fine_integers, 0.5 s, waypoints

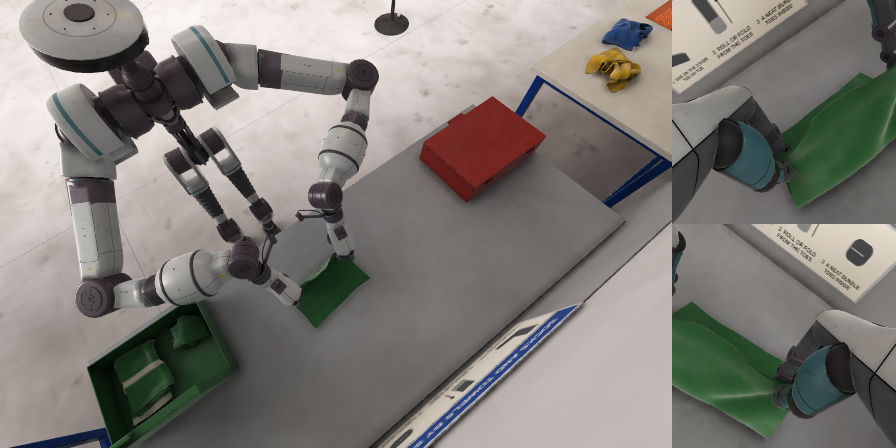R 708 7 928, -3 6 -100, 98 19 -2, 0, tips 21 45 154, 31 64 156, 7 64 155. L 682 214 910, -2 -6 -100, -100 7 1, 0, tips 19 -48 153, 30 -62 155, 6 -61 154. Base. Camera 1030 34 1988, -38 20 -90, 59 80 -7
70806,667,92785,-19569,-23711,-429,0,2095,4503,15386,3100,6445,15553,652,6404,15469,68182,21383,90990,21095,-22581,500,0,1870,-4807,15349,2978,-6185,15466,582,-6130,15380,0,0,0

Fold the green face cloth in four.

74075,792,91322,-18977,-23160,1069,0,2532,7982,13924,2820,4047,14438,673,5364,14913,70465,21434,89920,20802,-21632,-870,0,2489,-8202,13903,2838,-3912,14438,669,-5255,14926,4,11,0
